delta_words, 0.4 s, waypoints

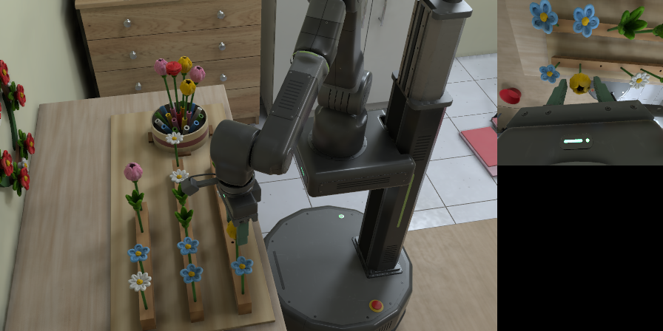R -25 847 700, 0 100 0, -34 0 94, 51. Base. Camera 1030, 0 69 72, 100 0 0

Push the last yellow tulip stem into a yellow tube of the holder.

R down 1 close 24 B500500500
